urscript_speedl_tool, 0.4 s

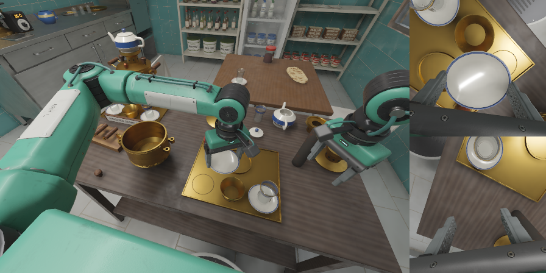R 307 358 233, -1 100 1, -35 -1 94, 70. L 59 419 305, -1 100 1, -95 0 -30, 92. Base. Head 15 46. Camera 1278, 0 72 69, 100 0 0

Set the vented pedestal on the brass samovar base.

speedl(in_tool([0.002, 0.001, -0.001, 0.00, 0.00, 0.00]), a=5) # right
rq_move(94) # right
speedl(in_tool([-0.001, 0.001, 0.000, 0.00, 0.00, 0.00]), a=5) # left
rq_move(51) # left
set_base([-0.006, -0.072, 0.338])
set_head([0.00, 0.00])
